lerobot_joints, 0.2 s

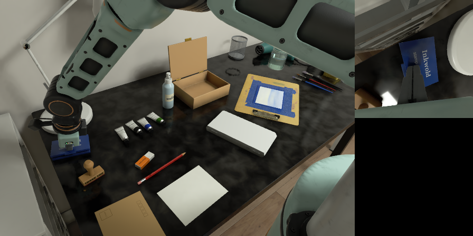R joints -64 70 16 73 -42 25 -16, 246 691 12, 14 27 -95, 85 46 26, 0. Torso joints 163. Camera -196 319 544, 77 10 -63, 16 -99 4
{"j1.pos": -64.1, "j2.pos": 69.7, "j3.pos": 16.3, "j4.pos": 73.4, "j5.pos": -42.2, "j6.pos": 25.1, "j7.pos": -15.7, "grip.pos": 0, "t1.pos": 163.1}

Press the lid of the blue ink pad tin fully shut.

{"j1.pos": -64.5, "j2.pos": 70.9, "j3.pos": 15.8, "j4.pos": 72.7, "j5.pos": -42.4, "j6.pos": 24.4, "j7.pos": -15.4, "grip.pos": 0, "t1.pos": 163.1}
